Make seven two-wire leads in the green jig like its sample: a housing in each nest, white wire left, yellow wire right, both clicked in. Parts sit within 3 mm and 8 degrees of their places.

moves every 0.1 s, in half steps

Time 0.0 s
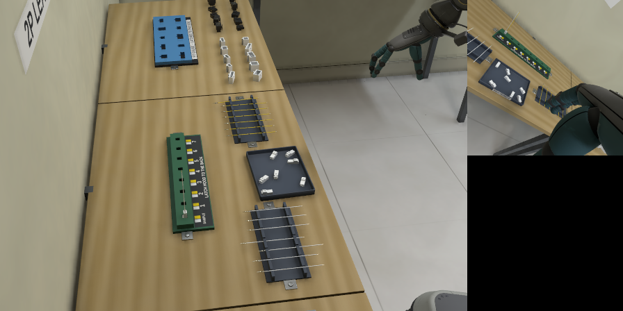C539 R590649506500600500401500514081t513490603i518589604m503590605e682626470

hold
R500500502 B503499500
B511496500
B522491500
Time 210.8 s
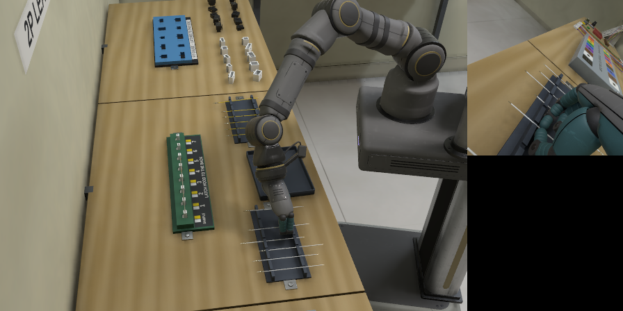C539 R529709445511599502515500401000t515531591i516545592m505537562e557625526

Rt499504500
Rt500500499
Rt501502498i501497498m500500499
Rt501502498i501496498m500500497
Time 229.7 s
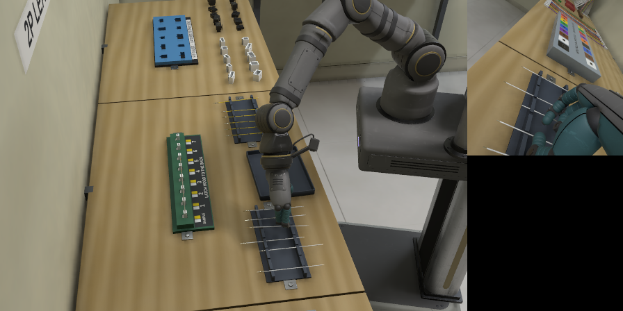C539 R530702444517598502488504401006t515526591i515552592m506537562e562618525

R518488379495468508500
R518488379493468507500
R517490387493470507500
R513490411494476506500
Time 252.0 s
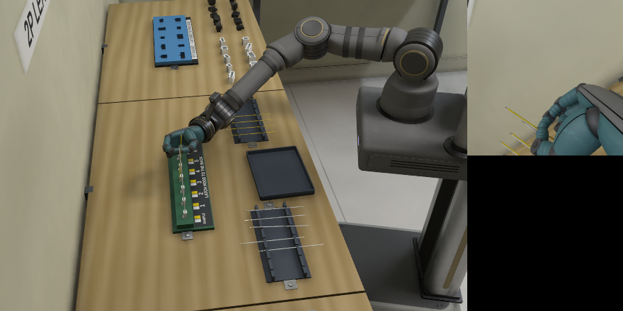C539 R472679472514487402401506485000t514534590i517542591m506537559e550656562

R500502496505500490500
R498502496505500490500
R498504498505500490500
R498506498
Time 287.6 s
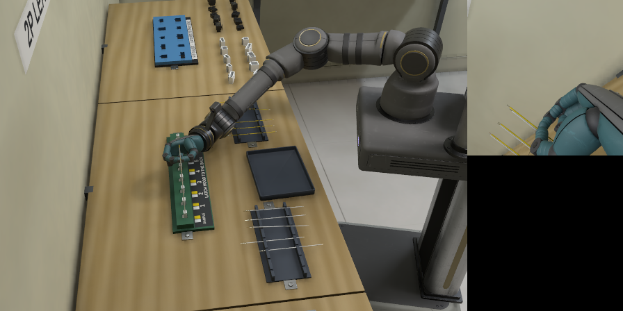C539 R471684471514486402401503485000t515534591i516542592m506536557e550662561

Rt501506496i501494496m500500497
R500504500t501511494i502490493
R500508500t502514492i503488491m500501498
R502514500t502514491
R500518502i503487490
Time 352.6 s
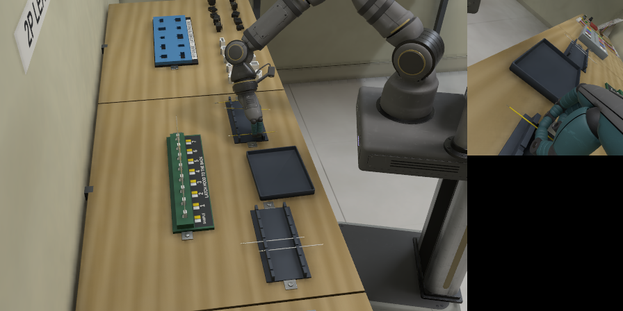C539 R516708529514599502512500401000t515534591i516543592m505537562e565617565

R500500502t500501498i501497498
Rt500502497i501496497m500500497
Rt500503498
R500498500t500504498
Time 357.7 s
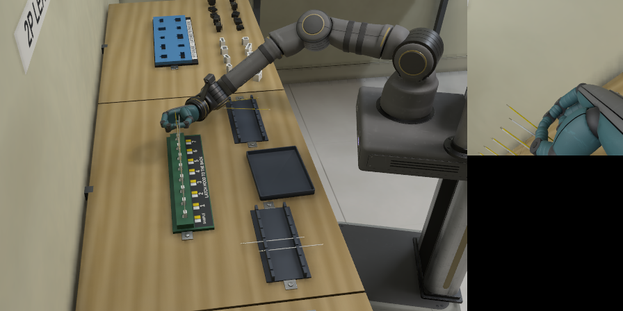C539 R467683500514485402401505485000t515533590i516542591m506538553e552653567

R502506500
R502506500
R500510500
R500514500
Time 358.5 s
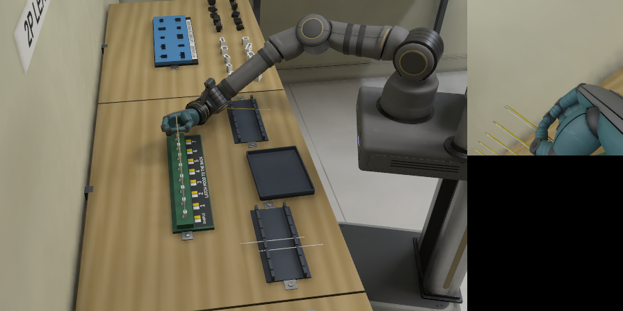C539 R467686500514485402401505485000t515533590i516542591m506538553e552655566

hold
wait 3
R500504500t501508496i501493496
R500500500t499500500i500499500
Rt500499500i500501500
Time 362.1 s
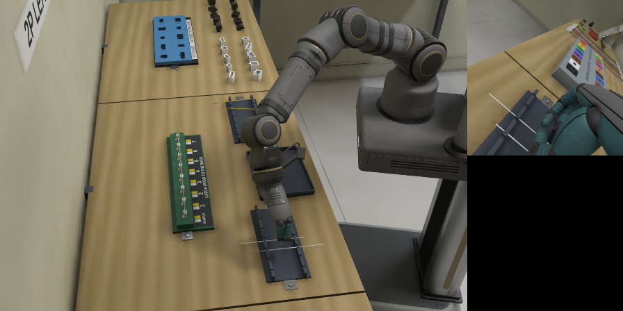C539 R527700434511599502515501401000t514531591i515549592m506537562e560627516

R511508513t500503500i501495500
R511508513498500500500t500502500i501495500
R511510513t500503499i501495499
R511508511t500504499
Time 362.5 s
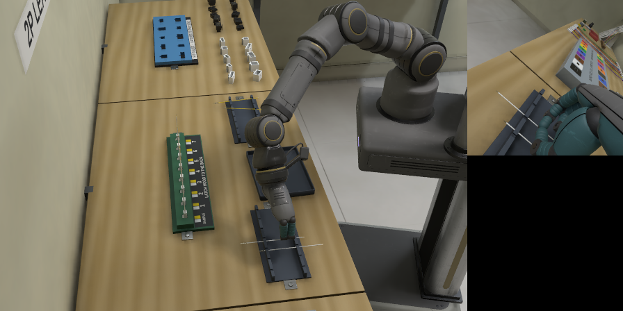C539 R529702435511599502515500401000t514533591i516543592m506537562e559625518

R509512511t500504500
R507534507t500501499i500497499m500500499
R504556506500498500500t501501498m500500498
R501546512500488500500t501502498i501496498m500500497
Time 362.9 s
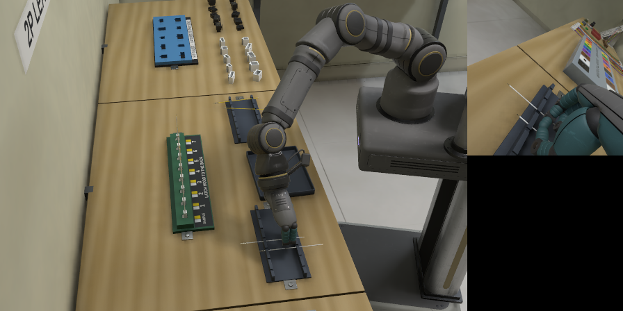C539 R530708436512599501515500401000t515533590i516542591m506537561e558627519

R498518520500476500500i501497498
R497504518502478500500t500500501i500501500m500500499
R498498506t500496501i499506502m500500502
R498496500500496500500t500493501i498510502m500500503
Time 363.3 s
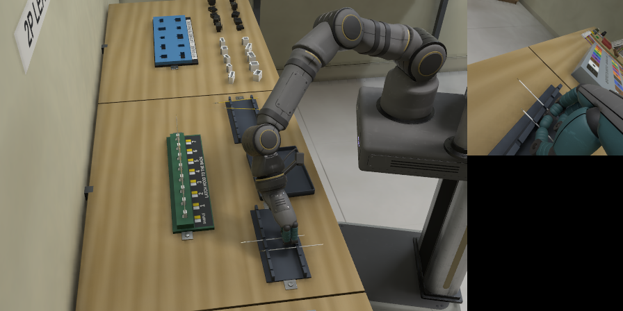C539 R530708438511599503525500403000t515532590i516544590m506537560e557629518

Ri498510501
hold
Ri500502500
hold
hold
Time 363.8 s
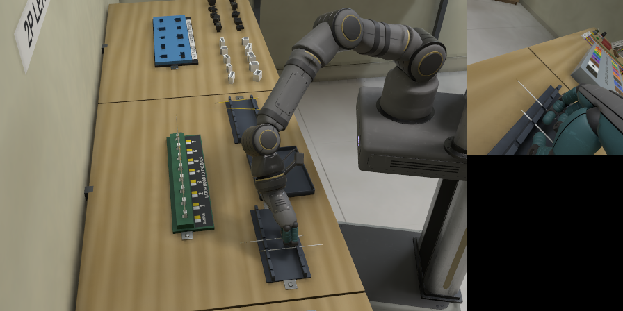C539 R529708438511599503526500403006t515526591i515553592m506537562e557630518

R494484496
R487468489
R483454483
R483454483
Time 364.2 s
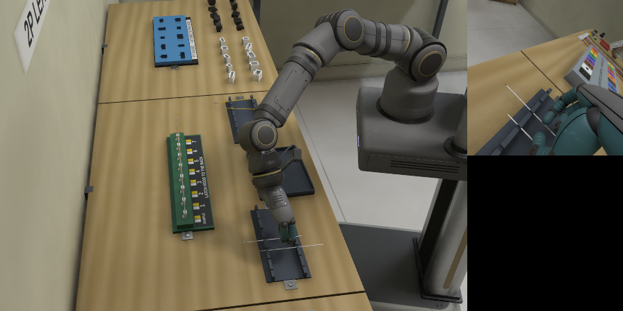C539 R527703436511599503526500403006t515526591i515553592m506537562e558630517

R487466487
hold
hold
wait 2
R504502504500502500500t500506500i500495500
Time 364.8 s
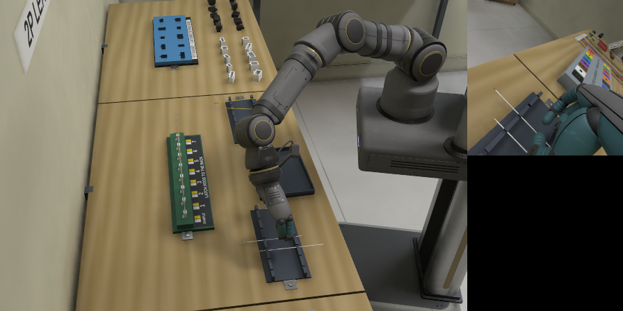C539 R526700434511599503526500403006t515526591i515553592m506537562e558630515

R505504508500504500500
R509506511500508500500i500495500
R509508513500510500500t500503500i501495500
R511508511500510500500t500502500i501495500
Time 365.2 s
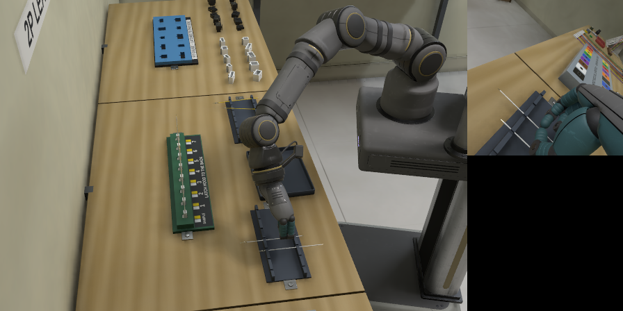C539 R528701436511599502521500402000t515532591i516546592m506537562e559628517

R511508513500510500500t500503500i501495500
R511506511500508500500t500504500
R509510509500508500500t500501499i500499499
R506536506t500503498i500497498m500500499
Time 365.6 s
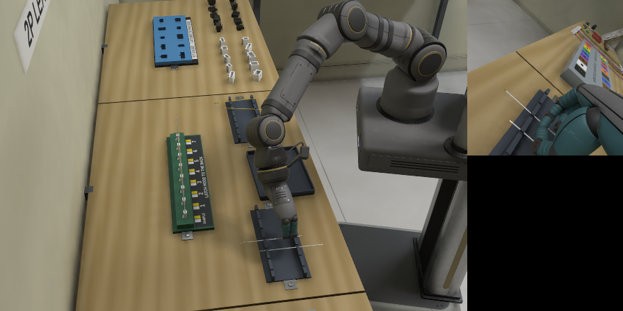C539 R529703437511599502517500401000t514534591i516544592m506537562e559625519

R502556506500502500500i500496498m500500497
R499546512500494500500
R497516516500488500500
R497504512500488500500t500499500i500500499
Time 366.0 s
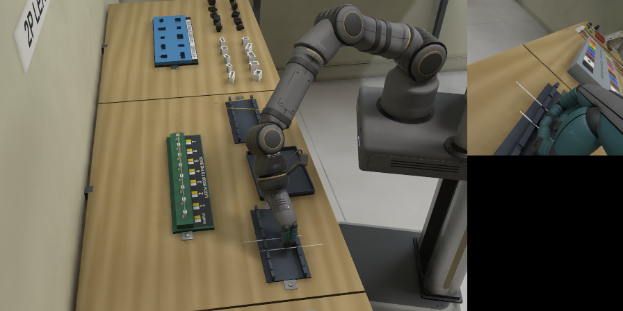C539 R530708438511599502519500402000t514535589i516544592m506537559e558628519

R498498504t500494502i499505500m499500502
Rt500491502i499508500
Rt500491502i499508500
Rt500495500m500500501
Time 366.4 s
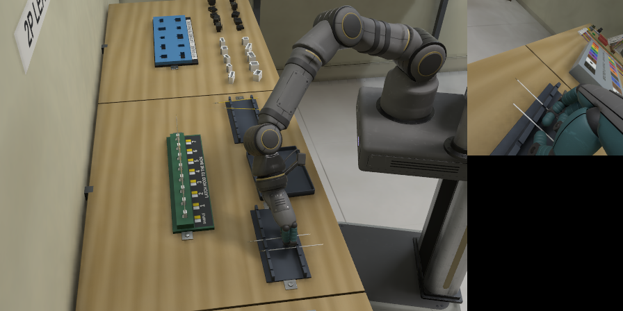C539 R529708438511599502522500402005t514527590i515552591m505537561e557629519

Rt500498500i500502500m500500501
hold
hold
hold
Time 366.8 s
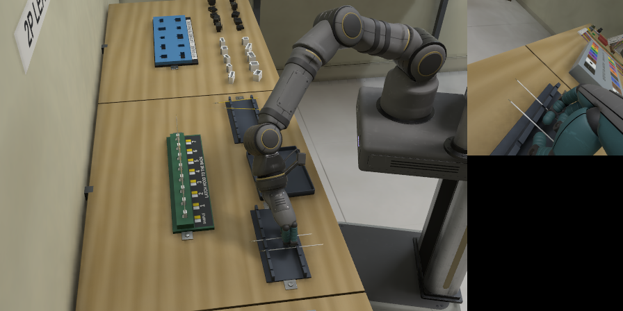C539 R529708438511599502522500402006t514526590i515553592m505537562e557629519

hold
R496482496
R491466489
R487454483
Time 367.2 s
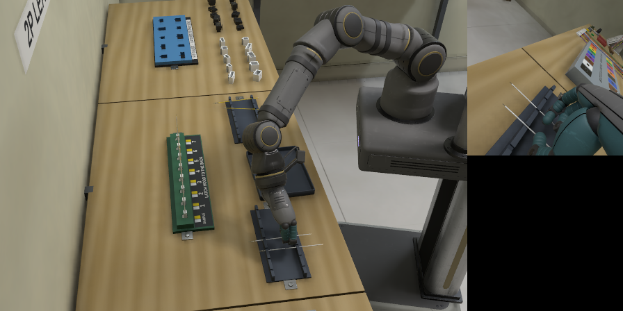C539 R529705437511599502522500402006t514526590i515553592m505537562e558628519

R487454485
R491466489
hold
hold
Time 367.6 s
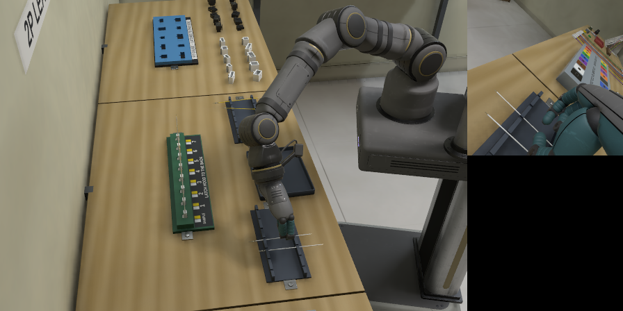C539 R527700435511599502522500402006t514526590i515553592m505537562e559628517

hold
hold
hold
hold
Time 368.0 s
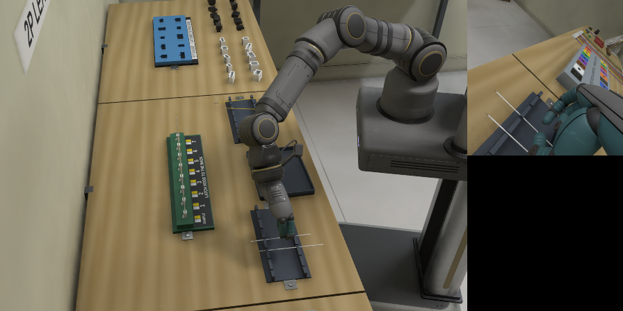C539 R527700435511599502522500402006t514526590i515553592m505537562e559628517

hold
hold
hold
hold
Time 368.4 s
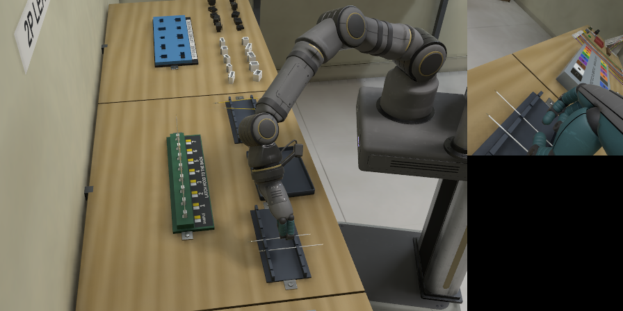C539 R527700435511599502522500402006t514526590i515553592m505537562e559628517

hold
hold
hold
hold
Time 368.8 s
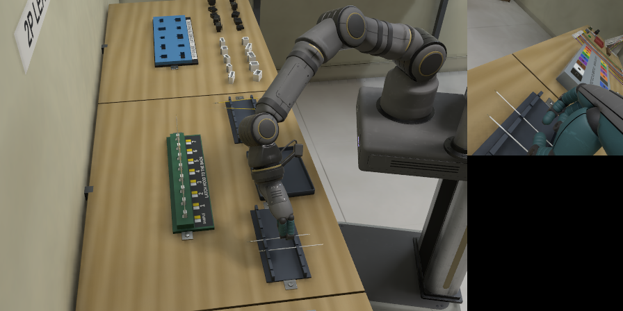C539 R527700435511599502522500402006t514526590i515553592m505537562e559628517

hold
hold
hold
hold
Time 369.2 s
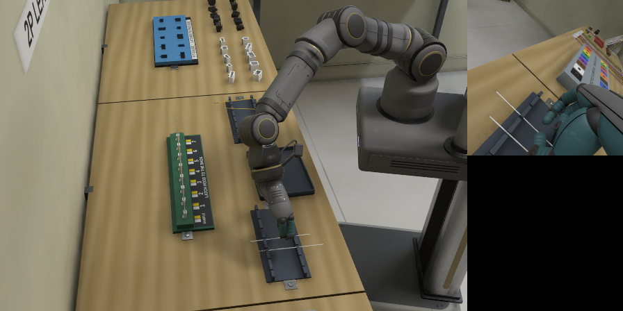C539 R527700435511599502522500402006t514526590i515553592m505537562e559628517

hold
hold
hold
hold
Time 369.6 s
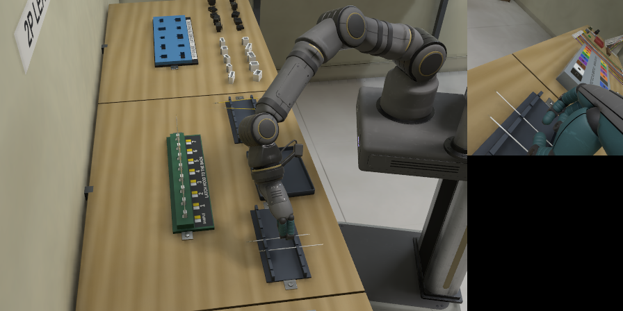C539 R527700435511599502522500402006t514526590i515553592m505537562e559628517

hold
hold
hold
hold
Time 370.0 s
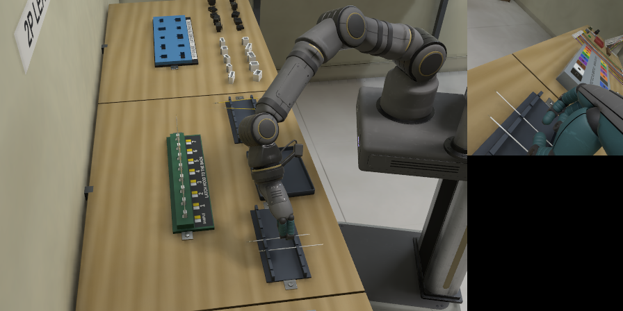C539 R527700435511599502522500402006t514526590i515553592m505537562e559628517

hold
hold
hold
hold
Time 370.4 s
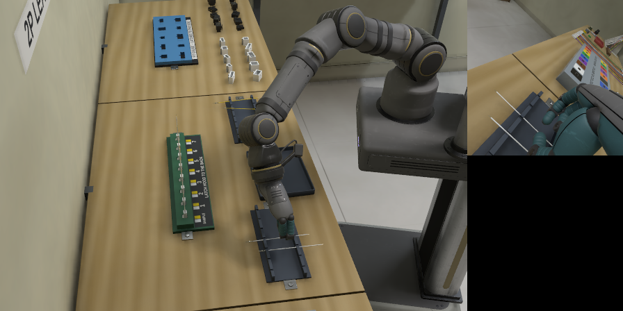C539 R527700435511599502522500402006t514526590i515553592m505537562e559628517

hold
hold
hold
hold
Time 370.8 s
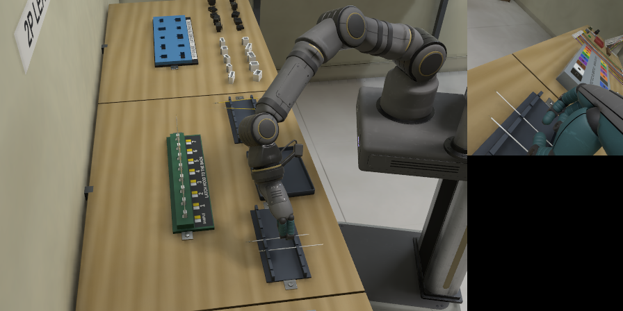C539 R527700435511599502522500402006t514526590i515553592m505537562e559628517

hold
hold
hold
hold
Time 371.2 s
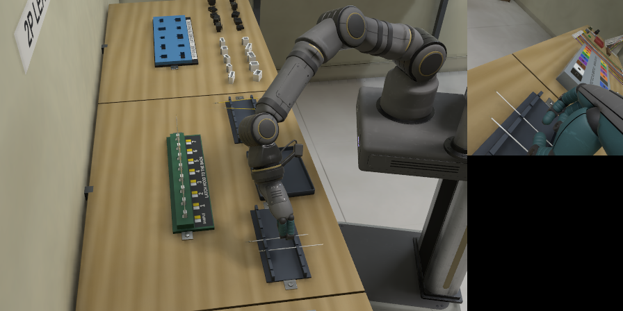C539 R527700435511599502522500402006t514526590i515553592m505537562e559628517

hold
hold
hold
hold
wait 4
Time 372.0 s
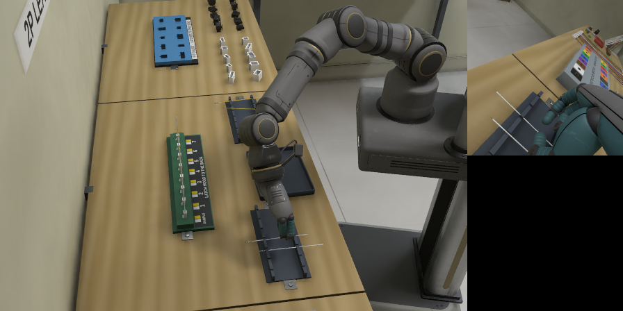C539 R527700435511599502522500402006t514526590i515553592m505537562e559628517

hold
hold
hold
hold
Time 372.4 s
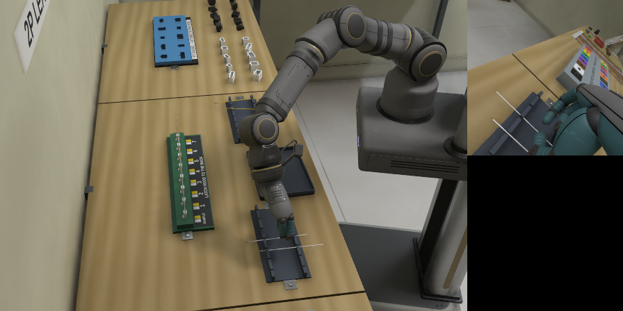C539 R527700435511599502522500402006t514526590i515553592m505537562e559628517

hold
hold
hold
hold
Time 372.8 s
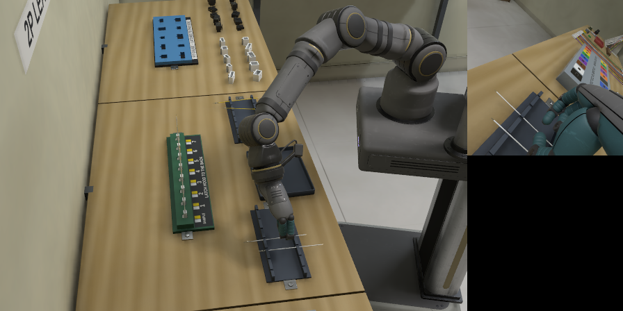C539 R527700435511599502522500402006t514526590i515553592m505537562e559628517

hold
R494500504t500504500i500497500
R490504503500502500500t500506500i500495500
R484506505t500505500
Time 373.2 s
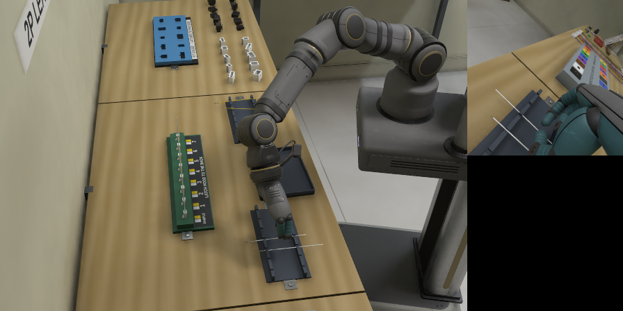C539 R526701435511599502521500402000t514530590i515550592m505537562e558628517

R482508505500504500500t500503500i500495500
R479508506500504500500t500502500i500495500
R479510506500504500500t500502500i501495500
R480508504500504500500t500503500i500496499
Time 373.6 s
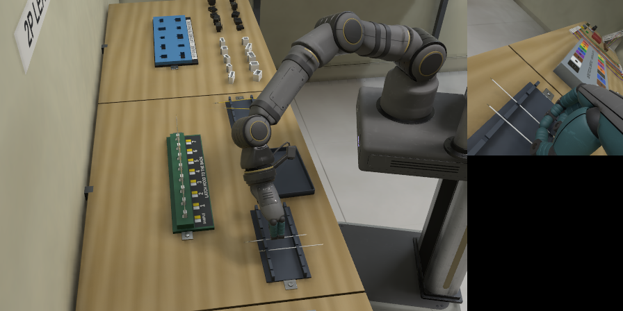C539 R522702436511599502519500402000t514533591i516544592m505537562e557630517

R484512505t500504500i500497499
R490534503t500500499i500499499
R494556504500502500500t501501498i501497498m500500499
R497544510500508500500t501502498m500500498
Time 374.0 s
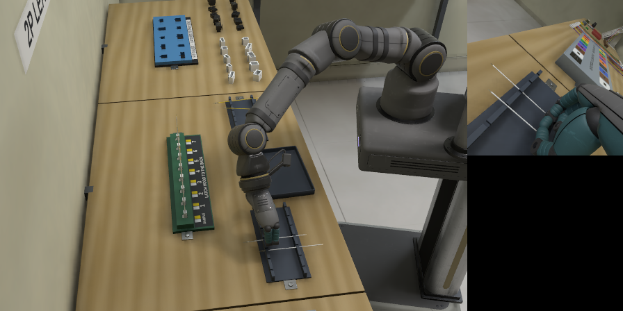C539 R521707436511599502518500402000t514534590i516544591m505537562e556634516

R497516516500514500500
R499500512t500499502i499500500
R500496504t500494502i499505500m500500501
R500496498500502500500t500492502i499508500m500500502
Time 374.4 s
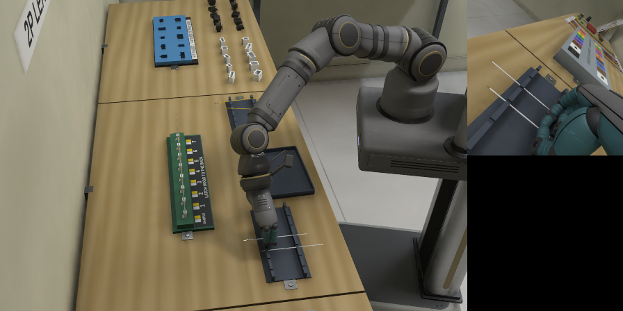C539 R520708437511599501512500401000t515533589i516546591m505537561e556633517

Rt500491502
Ri499505501
Rt500498501
hold
hold
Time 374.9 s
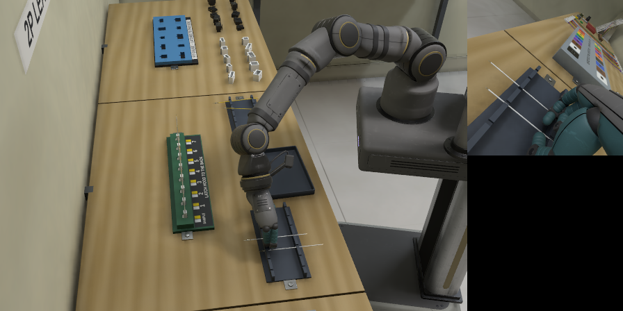C539 R520708437511599501512500401006t515526591i515553592m505537562e556633517

R520482500
R538466497
R555452494
R555454494
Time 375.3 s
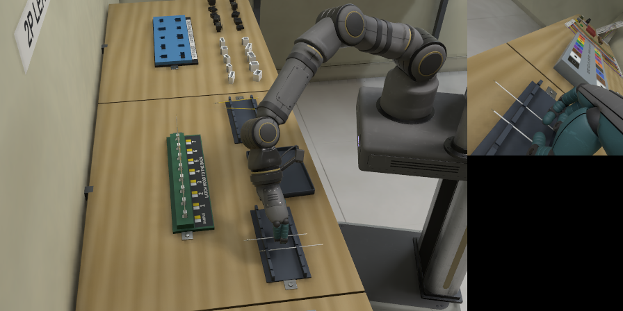C539 R527703436511599501512500401006t515526591i515553592m505537562e558627518

R540466497
hold
hold
hold
hold
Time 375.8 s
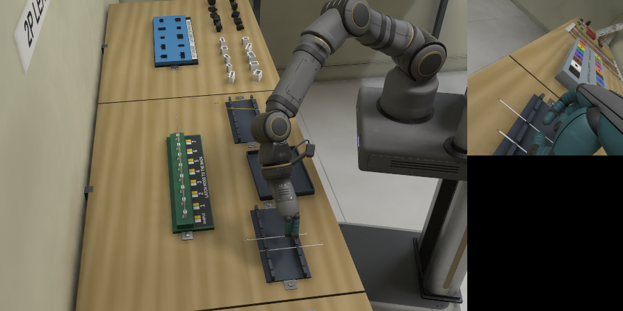C539 R530700436511599501512500401006t515526591i515553592m505537562e561622519

R496508506
R489520509500500498500
R485536515500500496500
R483544517500500494500t500504500i501497500
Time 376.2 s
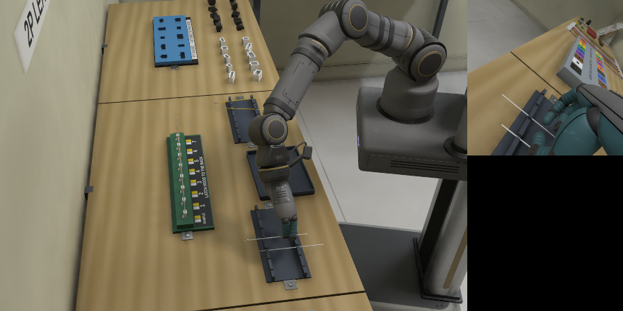C539 R529703437512599502512500401006t515526591i515553592m505537562e559624520

R487540513t500506500i501495500
R491526507i501495500
R498512504i500495500
R500504502t500502500i500495500
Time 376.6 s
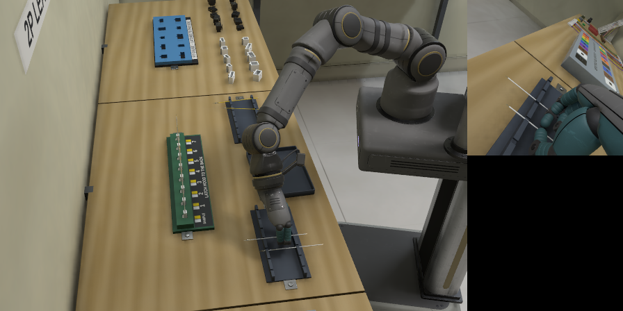C539 R527708438514599502512500401000t515532591i516547592m505537562e557628520

Rt500503499i501495499
Rt500503499
Rt500504500
Rt500501499i500498499
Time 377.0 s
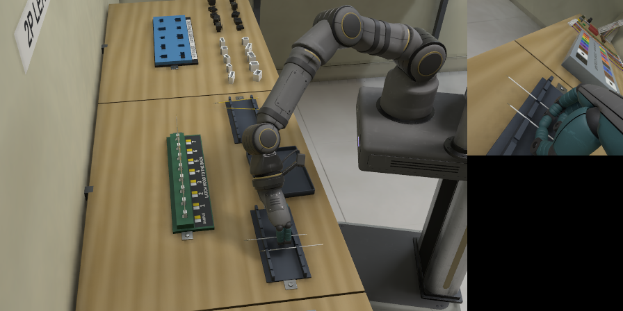C539 R527709438514599502512500401000t515534591i517544592m505537562e557628520

Rt500502498i500496498m500500498
Rm500500497
Rt500503498
Rm500500497
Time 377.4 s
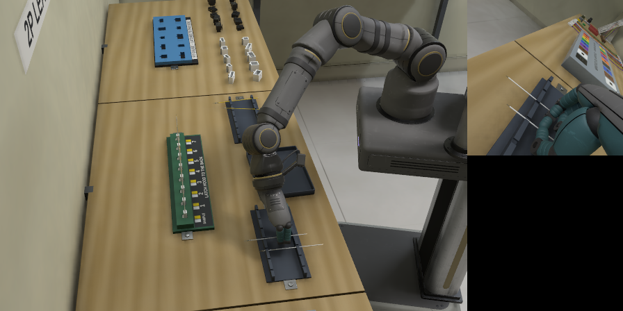C539 R528709438514599502512500401000t515534590i516543591m505537559e557628519

hold
R500492502m500500497
R500482502
R495464508500502496500
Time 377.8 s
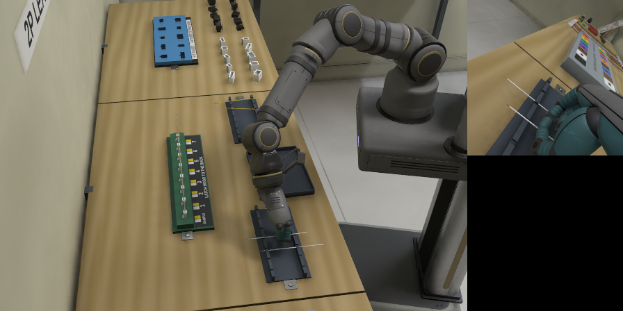C539 R527707438514599502512500401000t515534590i516542591m505537556e557628520

R491446517501508492500
R475438538502520480500
R457442565501534466500
R439452589500548452500
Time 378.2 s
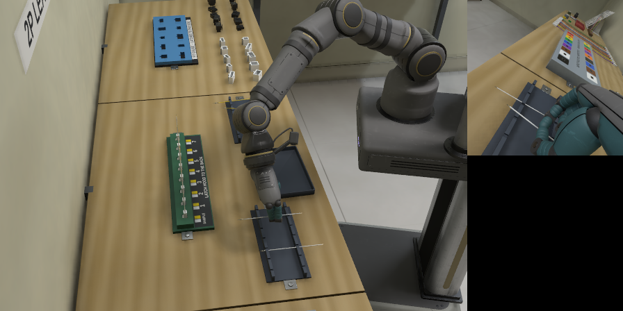C539 R523697445527596500498500400000t515534590i516542591m505537556e558624524

R429462607495556441500
R427468617491560437500
R424470620485562439500e482514579
R426472623479562440500e487514583
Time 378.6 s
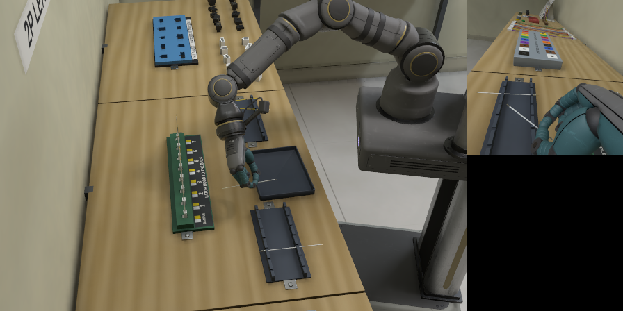C539 R512691464556580479463501407000t515534590i516542591m505537556e555626536

R428472623473564442500
R430474625468564445500
R432474625462562447500
R432474623458562452500
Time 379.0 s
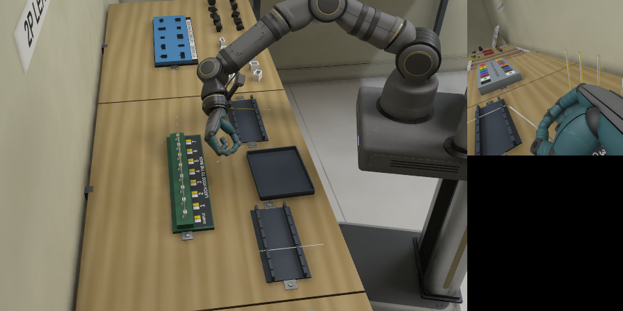C539 R500686484563552443432502427000t515534590i516542591m505537556e554628552

R434474623453562456500
R434476619451564460500
R432478617447564464500
R423480604446562472500
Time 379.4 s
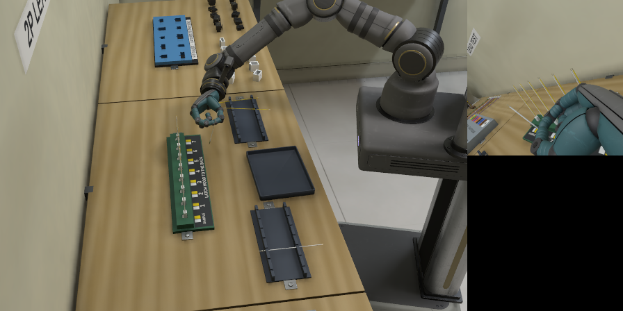C539 R488681503543517412410503457000t515534590i516542591m505537556e556634568

R413484589446560478500
R407490561453550484500
R411498529465536489500
R428504500478522494500
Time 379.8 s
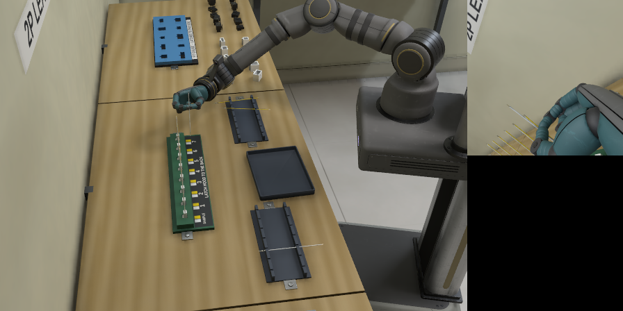C539 R472678513518490402402503482000t515534590i516542591m505537556e557644574

R449504486
R471504484
hold
R496500496
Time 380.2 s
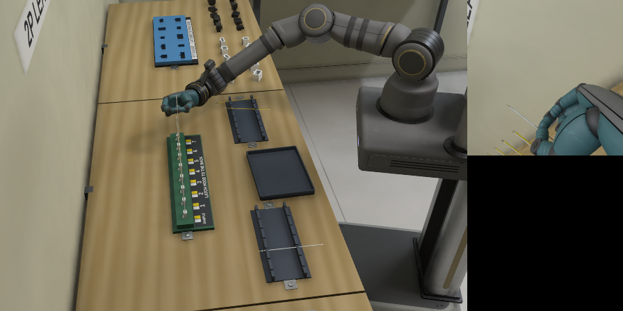C539 R466679511515487402401503485000t515534590i516542591m505537556e554650570

hold
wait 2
R498504496498500500500
R497510492496500498500
R497514492
